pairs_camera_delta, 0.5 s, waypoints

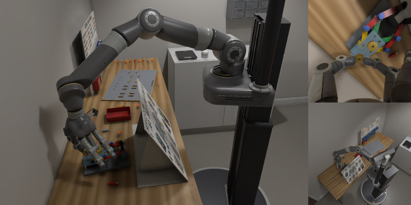R -274 200 1026, 6 88 48, 83 22 -51, 18, tips 0 -22 158, 30 124 157, 0 19 160, -30 125 157. Base. Camera 1611, -4 -87 -50

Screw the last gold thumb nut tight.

position x=+0 y=+0 z=+0 rotation rx=+0.8 ry=+18.6 rz=+10.5 grip=-15 thumb thumb_x=+0 thumb_y=+2 thumb_z=-1 index index_x=+0 index_y=-7 index_z=+6 middle middle_x=+0 middle_y=-6 middle_z=-2 ring ring_x=+0 ring_y=-8 ring_z=+7
